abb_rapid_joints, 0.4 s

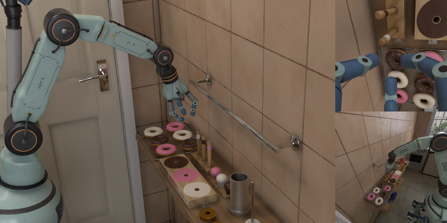R joints -10 12 98 -3 41 -143, 527 88 200, 31 4 -95, -86 43 -26, 32, tips 0 -26 146, 20 11 147, -20 11 147. Torso joints 189. Base. Camera 233 -1442 903, 14 90 -40, 98 -18 -7
MoveAbsJ [-9.9,12.1,98.5,-3.5,40.9,-143.2], vmax, fine, tool0;
g_MoveTo 32.2;
Set_thumb [0.0,-26.3,146.5];
Set_index [20.0,11.2,146.5];
Set_middle [-20.1,11.2,146.5];
Set_torso [188.9];
Set_base [0.0,0.0,0.0];

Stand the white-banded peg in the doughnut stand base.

MoveAbsJ [-9.7,15.0,97.3,-3.3,38.5,-142.9], vmax, fine, tool0;
g_MoveTo 15.2;
Set_thumb [0.0,-23.9,146.9];
Set_index [19.9,11.6,146.5];
Set_middle [-20.0,11.6,146.5];
Set_base [0.1,-0.2,0.0];
